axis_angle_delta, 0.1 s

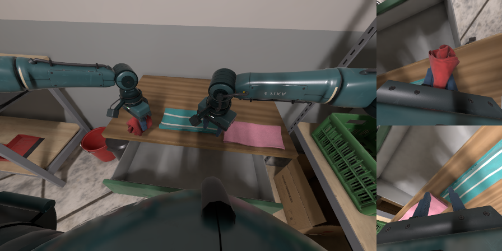R 459 -24 904, 19 1 -98, 51 86 10, 44. L 459 251 879, 0 0 -100, 53 85 0, 19. Base. Camera 108 12 1294, 67 10 -73, 15 -99 0

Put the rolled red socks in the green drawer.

right position: 3.5 -1.0 -0.5; rotation: -0.16 -0.09 0.98 8.7
left position: -5.4 -0.4 -0.4; rotation: 0.00 0.04 1.00 14.9; gripper: 1.1
